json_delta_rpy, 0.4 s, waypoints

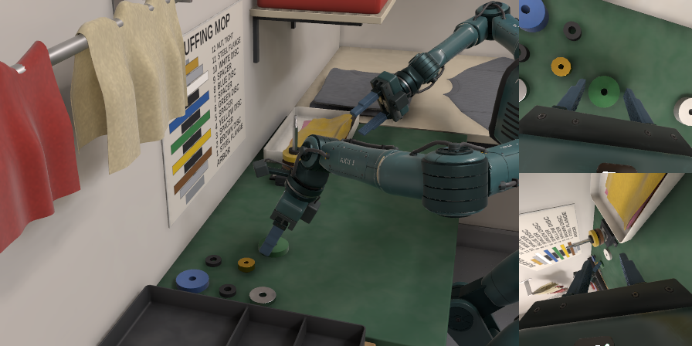R 448 -122 113, 59 66 -46, -31 -35 -89, 50. L 538 295 26, 43 -1 -90, -1 -100 1, 70. Base. Camera 229 1330 700, 28 -85 -44, -95 -30 -1

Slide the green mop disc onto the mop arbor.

{"right": {"position": {"x": 0.2, "y": 0.1, "z": 0.0}}, "left": {"position": {"x": 0.5, "y": 0.5, "z": -9.6}, "rotation": {"roll": 0.0, "pitch": 0.0, "yaw": 0.3}, "grip": 0.58}, "base": {"forward": -0.1, "left": -0.2, "turn_left": 0.0}}
